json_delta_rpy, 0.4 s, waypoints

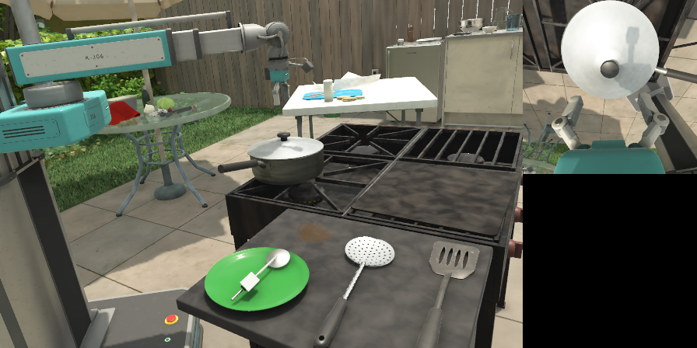R 674 71 994, 0 -1 -100, -48 -88 1, 70. Camera 541 -1125 1219, 4 94 -35, 99 -8 -11

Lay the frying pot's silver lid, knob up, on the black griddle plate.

{"arm": {"position": {"x": 0.3, "y": 0.1, "z": -74.4}}}
